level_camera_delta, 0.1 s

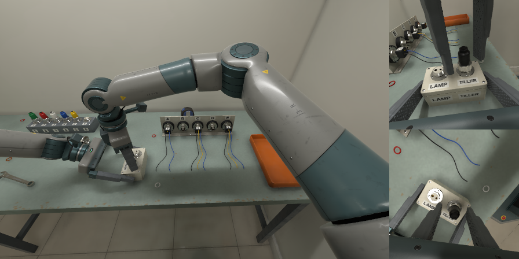R -223 443 333, 0 100 0, 48 0 -88, 56. L -234 496 358, 88 47 8, 9 0 -100, 128. Base. Head -5 41. Camera 1324, 0 66 75, 100 0 0

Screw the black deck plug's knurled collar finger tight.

R500451500501484501500 L487488499 B500500500
